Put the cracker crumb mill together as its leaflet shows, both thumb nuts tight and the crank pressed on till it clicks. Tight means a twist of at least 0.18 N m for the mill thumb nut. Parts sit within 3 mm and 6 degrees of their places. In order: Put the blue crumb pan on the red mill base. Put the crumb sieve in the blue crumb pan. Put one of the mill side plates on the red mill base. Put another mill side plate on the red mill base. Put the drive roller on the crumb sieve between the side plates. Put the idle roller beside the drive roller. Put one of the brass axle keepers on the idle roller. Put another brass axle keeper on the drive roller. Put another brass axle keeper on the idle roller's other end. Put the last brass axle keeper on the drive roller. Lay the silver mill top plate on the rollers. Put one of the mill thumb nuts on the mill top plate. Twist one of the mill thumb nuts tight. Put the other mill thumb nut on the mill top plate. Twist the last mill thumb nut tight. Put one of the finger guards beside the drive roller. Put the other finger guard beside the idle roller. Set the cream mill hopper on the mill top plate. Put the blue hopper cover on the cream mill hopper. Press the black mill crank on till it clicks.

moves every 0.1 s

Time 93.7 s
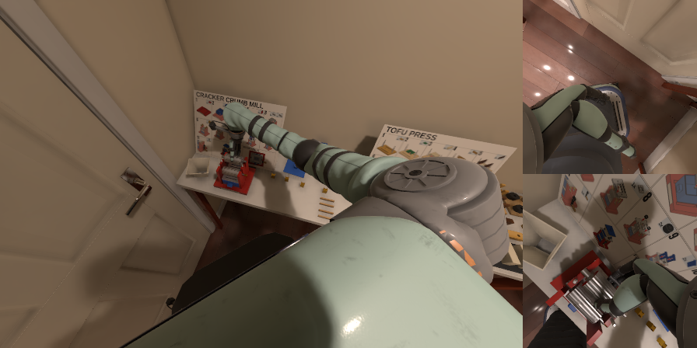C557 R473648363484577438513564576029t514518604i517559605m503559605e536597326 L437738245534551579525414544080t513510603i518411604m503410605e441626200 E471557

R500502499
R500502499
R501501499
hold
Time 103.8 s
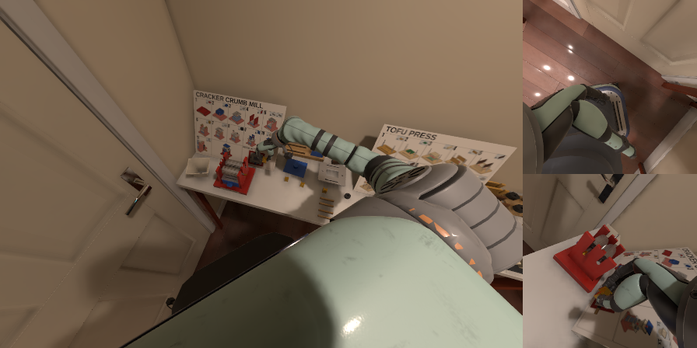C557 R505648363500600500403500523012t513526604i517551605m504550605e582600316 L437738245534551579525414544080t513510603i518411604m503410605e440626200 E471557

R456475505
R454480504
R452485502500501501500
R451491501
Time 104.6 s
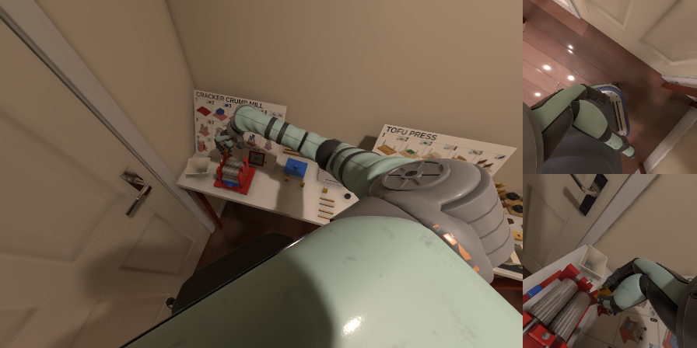C557 R464640366500600499403501525012t513526604i517551605m504550605e550598327 L437738245534551579525414545080t513510603i518411604m503410605e441626200 E471557

R489507498
R497504498
hold
hold
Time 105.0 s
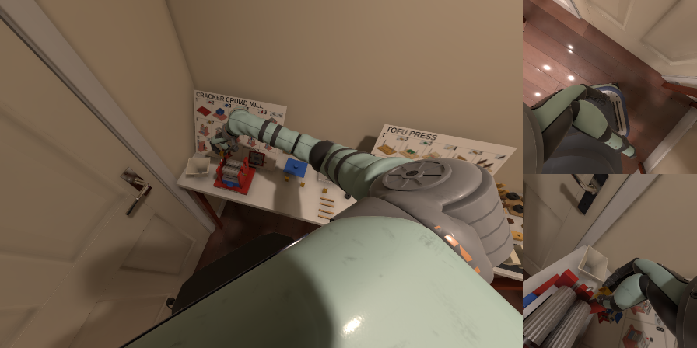C557 R461642365500600500403500526012t513526604i517551605m504550605e547599326 L437738245534551579525414544080t513510603i518411604m503410605e441626200 E471557

hold
R500499499
hold
R500500499500499500500
R501501498500497499500
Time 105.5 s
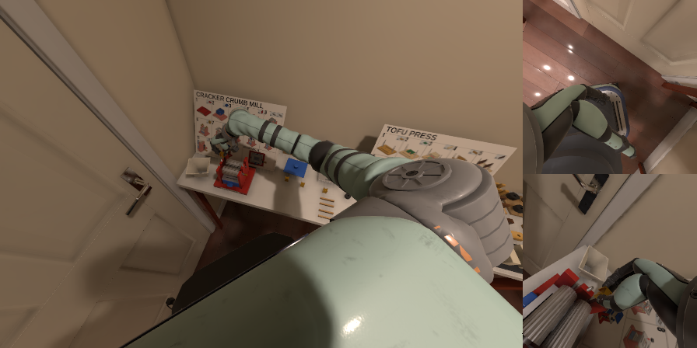C557 R461642365500600500403500525012t513526604i517551605m504550605e547599326 L437738245534551579525414544080t513510603i518411604m503410605e441626200 E471557

R501502498500497499500
R500502499500498499500
R500502499
R500503499500499500500
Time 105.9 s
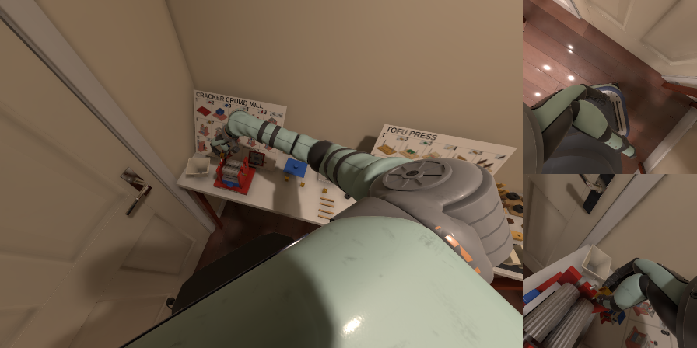C557 R461644365502600500402502522012t513526604i517551605m504550605e546599326 L437738245534551579525414544080t513510603i518411604m503410605e441626200 E471557

R500502499i500491497
R501501499
R501500499
hold
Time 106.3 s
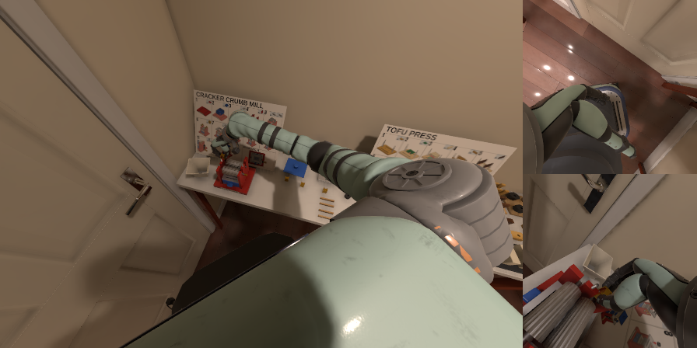C557 R461646365502600500402502521012t513526604i517551605m504550605e546599326 L437738245534551579525414544080t513510603i518411604m503410605e441626200 E471557

hold
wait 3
R501498498
hold
R501499499
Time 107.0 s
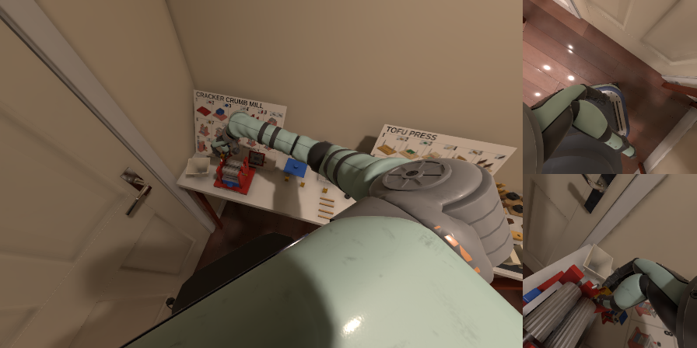C557 R461645365502600500402502521012t513526604i517551605m504550605e546599326 L437738245534551579525414544080t513510603i518411604m503410605e441626200 E471557

hold
hold
R501501499
R501505499
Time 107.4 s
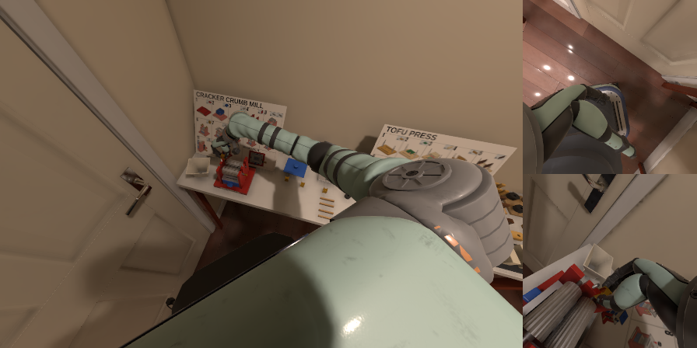C557 R461646365502600500402502521012t513526604i517551605m504550605e546599326 L437738245534551579525414544080t513510603i518411604m503410605e441626200 E471557

R500508499
R500508499
R501505499
R501503499t501512496i500493498m500496498
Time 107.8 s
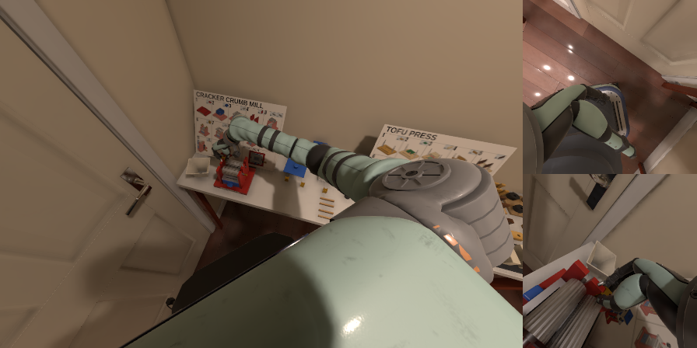C557 R461650365502600500402502521012t513526604i517551605m504550605e546600325 L437738245534551579525414544080t513510603i518411604m503410605e441626200 E471557

Rt500504499i500498499m500498499
Rt500499500i500501500m500501500
Rt500499500i500501500m500501500
Rt500498500i500502500m500502500
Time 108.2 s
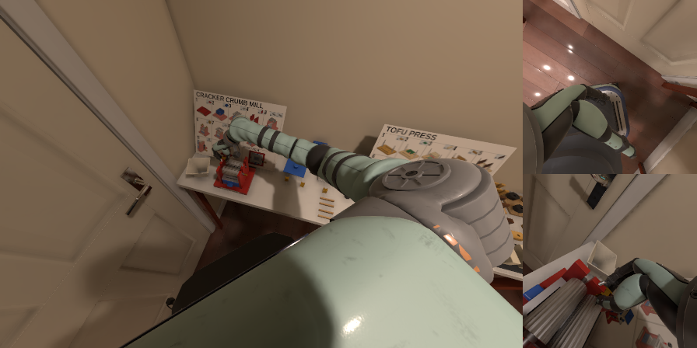C557 R461650365502600500402502521015t513525604i517552605m504552606e545601325 L437738245534551579525414544080t513510603i518411604m503410605e441626200 E471557

Rt500497500i500502500m500502500
Rt500495500i500505500m500506500
Rt500494500
hold
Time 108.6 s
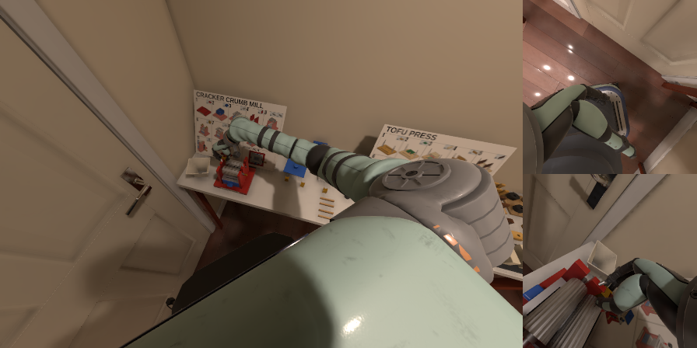C557 R461650365502600500402502521020t513522604i517556605m504556606e545601325 L437738245534551579525414544080t513510603i518411604m503410605e441626200 E471557

Rt499495501
hold
hold
R501494500
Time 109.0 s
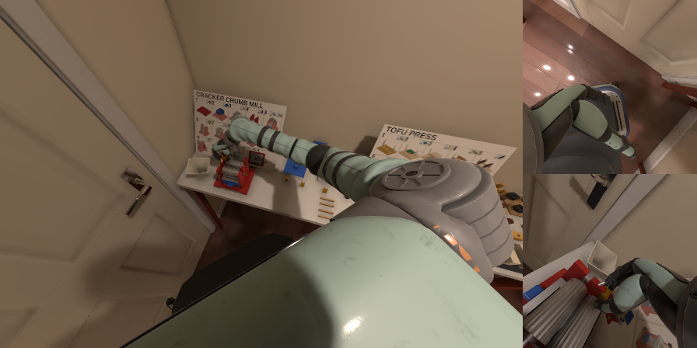C557 R461650365502600500402502521027t513519605i517558605m504558606e545601325 L437738245534551579525414544080t513510603i518411604m503410605e441626200 E471557

R501487500t500497500i500501500m500501500
R505480500t500501500
R511476500500501500500t500502500
R523479499500502500500t500503500
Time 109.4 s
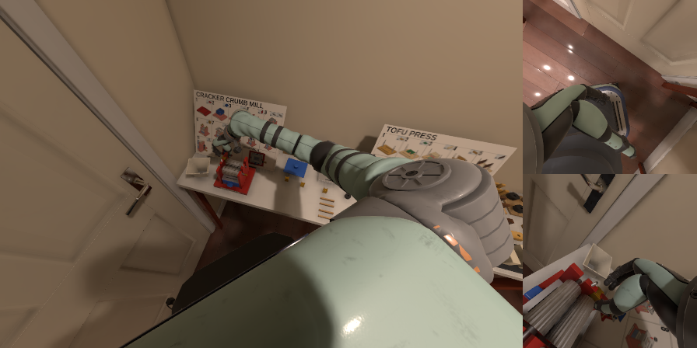C557 R463643365502600500402502522029t512518605i518559605m504559606e549599327 L437738245534551579525414544080t513510603i518411604m503410605e441626200 E471557

R536484499499503500500e534501497
R546491499499503501500
R550499498500503501500
R550506496500502500500
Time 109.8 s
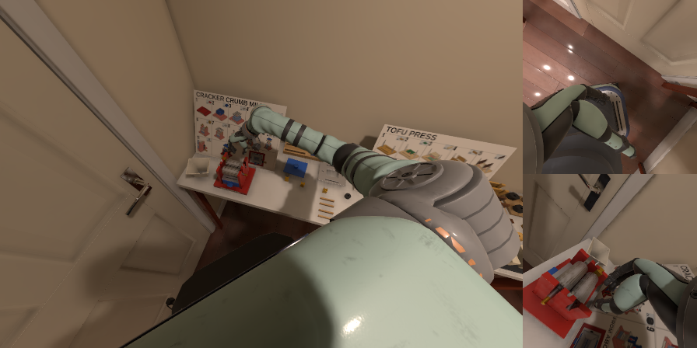C557 R481639365501600500404501526027t513519605i518559605m504559606e566599324 L437738245534551579525414544080t513510603i518411604m503410605e441626200 E471557

R550510495500502500500
R549513494
R547516492
R545519490
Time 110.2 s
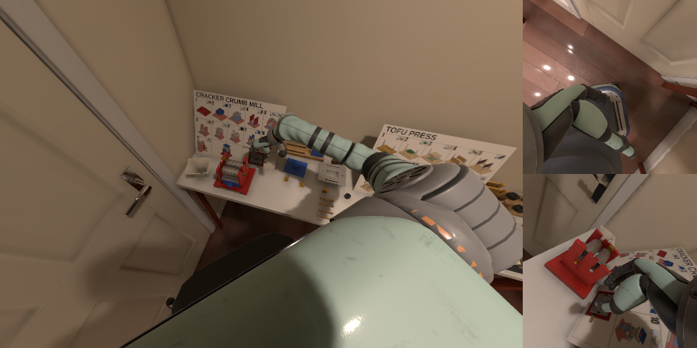C557 R503646363500600500404500528027t513519605i518559605m504559606e584599316 L437738245534551579525414544080t513510603i518411604m503410605e441626200 E471557

R544520489500499500500e529500475
R543522488500498500500e526500475
R541524487500497500500e523499476
R536524488500497500500
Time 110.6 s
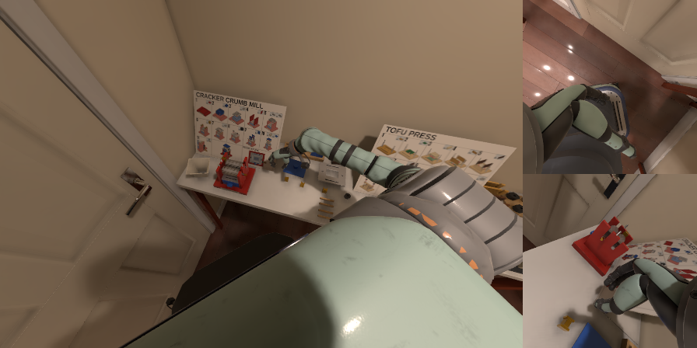C557 R522656358499600500403499525027t513519605i518559605m504559606e597599305 L437738245534551579525414544080t513510603i518411604m503410605e441626201 E471557

R528522490500497500500
R517517493
R508511496
R502505498
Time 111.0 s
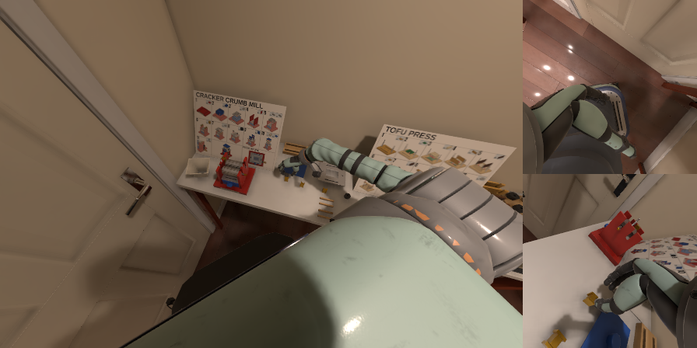C557 R531664355499600500403499523027t513519605i518559605m504559606e600600299 L437738245534551579525414544080t513510603i518411604m503410605e440626201 E471557

R500501500
hold
hold
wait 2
R498498500
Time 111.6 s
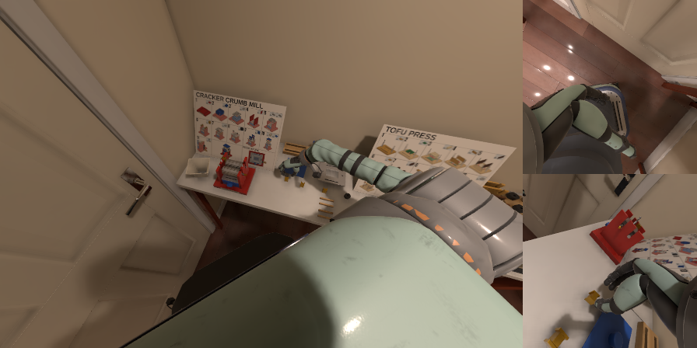C557 R531665355499600500403499523027t513519605i518559605m504559606e600600299 L437738245534551579525414544080t513510603i518411604m503410605e441626201 E471557

hold
hold
hold
R499504500500499499500
R498509500
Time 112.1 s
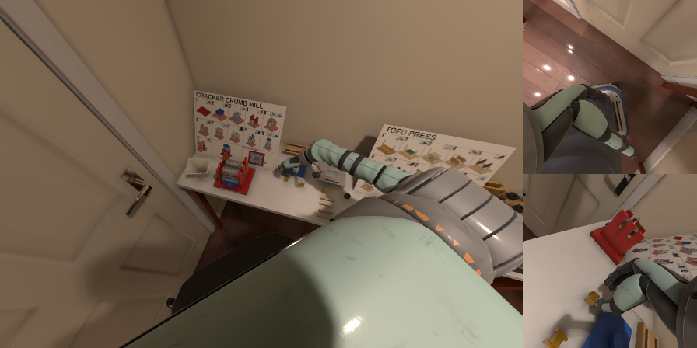C557 R531666355500600500402500522027t513519605i518559605m504559606e599600300 L437738245534551579525414544080t513510603i518411604m503410605e441626201 E471557

R498513500
R499515499
R500514499
R500510500
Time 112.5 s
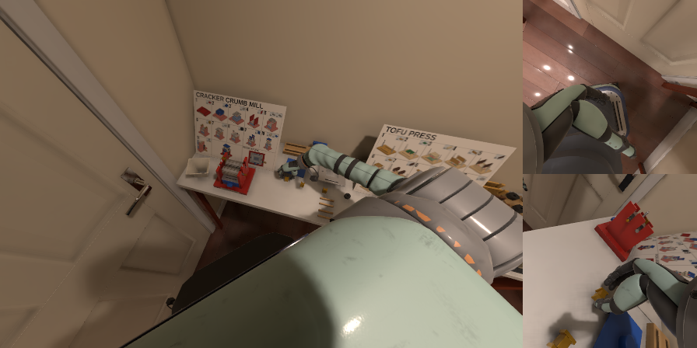C557 R531673355500600500402500522027t513519605i518559605m504559606e596603299 L437738245534551579525414544080t513510603i518411604m503410605e441626201 E471557

R499505500
hold
hold
Rt500504500i500498500m500496500
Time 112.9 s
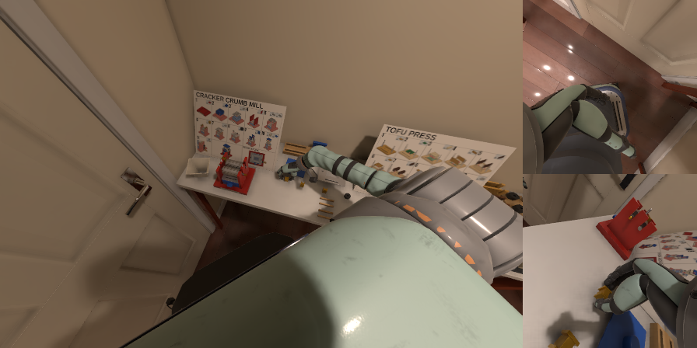C557 R531674355500600500402500522027t513519605i518559605m504559606e595604299 L437738245534551579525414544080t513510603i518411604m503410605e441626201 E471557

Rt500506500i500495500m500494500
Rt500506500
Rt500505500i500495500m500494500
Rt500506500i500495500m500494500
